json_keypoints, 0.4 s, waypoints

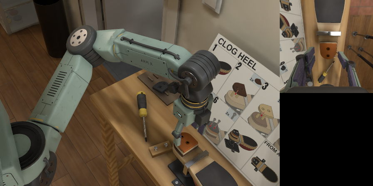R 643 -73 968, 3 1 -100, -98 -19 -3, 64. Base. Camera 319 -461 1691, 28 60 -75, 91 -42 0
{"arm": {"points": [639.6, -74.7, 1088.2, 684.8, -65.3, 969.6, 601.9, -81.2, 966.8]}, "base": [0.0, 0.0, 0.000]}

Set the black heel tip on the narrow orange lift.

{"arm": {"points": [647.2, 69.5, 1078.9, 715.5, 88.3, 973.2, 636.8, 66.1, 952.2]}}
